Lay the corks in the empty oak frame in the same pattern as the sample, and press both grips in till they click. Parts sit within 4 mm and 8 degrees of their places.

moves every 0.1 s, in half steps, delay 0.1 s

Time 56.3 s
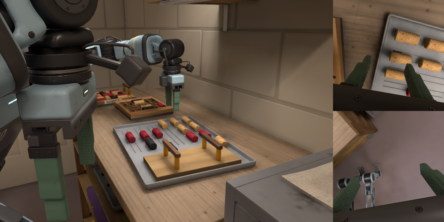C517 R472546324499600500502500400110e423522274 L505575502500600501537501407060e439524543

L506512475
L504506488
hold
hold
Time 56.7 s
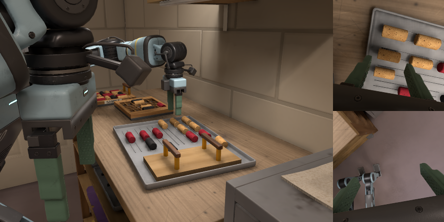C517 R472547324499600500502500400110e423522274 L507576497500600500536500407060e443525540

L500500500
L500504500
L500520500500502500500
L498538499499504502500
L498542499
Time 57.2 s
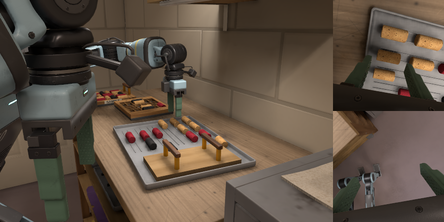C517 R472547324499600500502500400110e423522274 L506581496500600500535500406060e443526540

L500534500500502500500
L500518500
hold
hold
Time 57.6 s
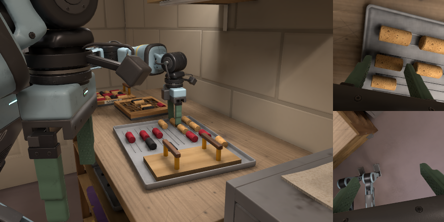C517 R472547324499600500502500400110e423522274 L506585496500600500534500406060e443528540

L500500500500500500484
hold
hold
hold
L500496500
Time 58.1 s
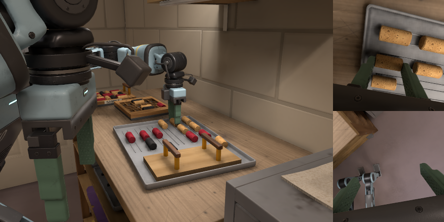C517 R472547324499600500502500400110e423522274 L506585496500600500534500406048e443528540

L500480500
L499462504
L490450527500498500500
L480450552500496500500
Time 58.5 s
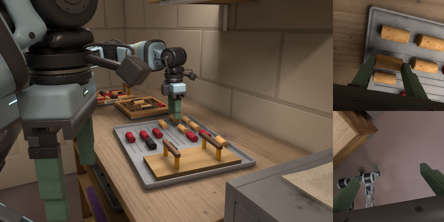C517 R472547324499600500502500400110e423522274 L506580497500600500534500406048e443527540

L469462574500494500500
L463476586500494500500e441494541
L459490591500492500500e437500541
L460496594502492501500e437506533
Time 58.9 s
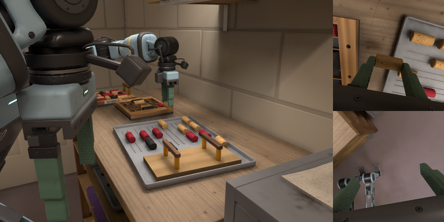C517 R472546324499600500502500400110e423522274 L499572514500600500538499407048e432525547

L461500593502494501500e439510530
L463502589500494500500e444508524
L467506580500494500500
L473508565502496501500
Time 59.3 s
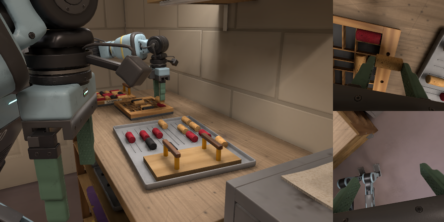C517 R472547324499600500502500400110e423522274 L490573535500600499543499410048e416527555

L481510543502498501500
L487510528
L495506514
hold
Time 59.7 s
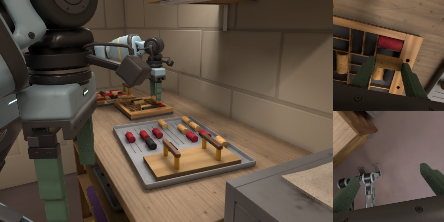C517 R472547324499600500502500400110e423522274 L487575542500600500544500410048e412528557

hold
hold
L498512499
L498524499
L500530500
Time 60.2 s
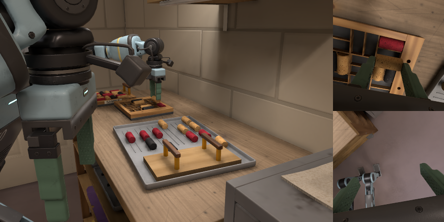C517 R472547324499600500502500400110e423522274 L487575542500600500544500410048e412529557

L500530500
L500528500
L500520500
L500510500
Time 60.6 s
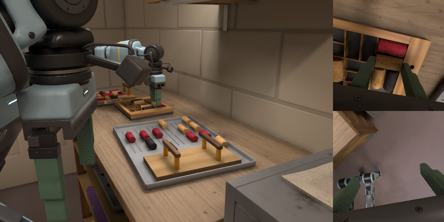C517 R472547324499600500502500400110e423522274 L487582542500600500544500410048e412530557

hold
hold
L500500500500498500512
hold
